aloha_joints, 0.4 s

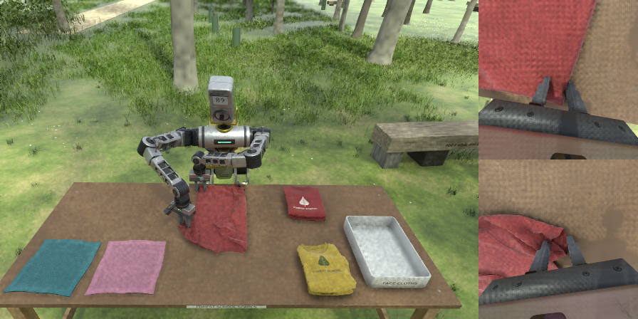R joints 111 34 -125 86 -70 69 76, 506 -202 756, 1 0 -100, -55 -84 -1, 33. L joints 96 -13 -97 99 -85 81 109, 246 -135 754, 0 1 -100, -5 -100 -1, 32. Torso joints 226. Base. Camera 1556 -30 1803, -84 7 -54, 7 100 2
[1.677, -0.233, -1.696, 1.733, -1.491, 1.418, 1.901, 0.29, 1.931, 0.593, -2.183, 1.499, -1.224, 1.202, 1.330, 0.30, 0.226, 0.000, 0.000, 0.000]

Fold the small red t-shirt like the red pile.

[1.671, -0.218, -1.699, 1.745, -1.496, 1.407, 1.899, 0.20, 1.925, 0.583, -2.187, 1.493, -1.227, 1.205, 1.332, 0.21, 0.225, 0.000, 0.000, 0.000]
